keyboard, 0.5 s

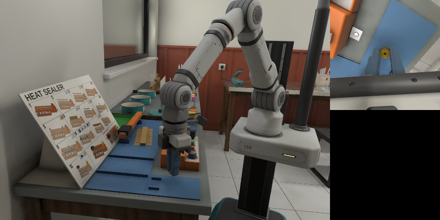R 35 356 624, 0 100 0, 45 0 -89, 18. Base. Camera 1201, 1 27 96, 100 -3 0

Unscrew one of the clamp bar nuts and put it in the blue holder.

> f21 s9 e7 x18
